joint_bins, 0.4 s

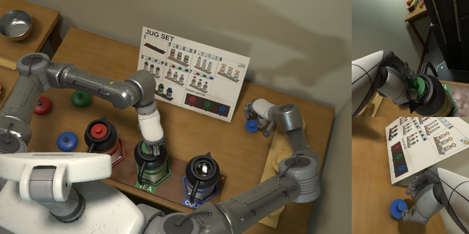R joints 61 48 -107 54 -10 30 83, 700 -283 77, 0 0 -100, 50 86 0, 38, tips 14 24 134, 26 78 135, 7 78 135, -11 43 71. L joints 53 36 -59 128 94 -77 -42, 379 -3 266, -2 0 -100, 71 70 -2, 16, tips 16 -33 134, 26 -67 136, 7 -65 135, -11 -47 60. Torso joints 856. Base. Camera -18 -285 1528, 38 18 -91, 42 -91 0

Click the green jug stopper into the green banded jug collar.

128 128 128 128 128 128 128 93 128 128 128 128 128 128 128 128 128 128 128 128 123 127 124 124 122 131 122 3 128 128 128 128 128 128 128 128 128 128 128 128 128 128 128 128
